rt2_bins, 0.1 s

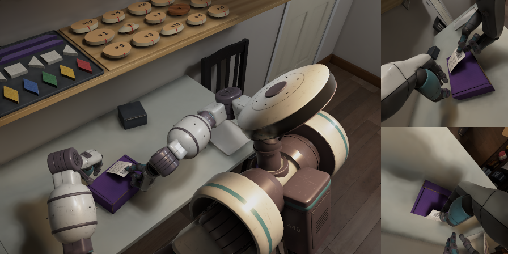R 588 95 932, 94 11 -34, -35 18 -92, 0, tips 21 47 153, 25 64 155, 9 55 83. L 672 222 948, 17 2 -99, -32 95 -4, 18, tips 21 -39 153, 30 -77 155, 6 -77 155. Base. Camera -151 662 2087, 45 -56 -69, -73 -67 7

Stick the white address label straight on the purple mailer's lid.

0 128 127 123 128 128 128 254 128 128 128 128 128 128 128 128 128 128 128 128 128 128 128 217 128 128 128 128 128 128 128 128 128 128 128 128
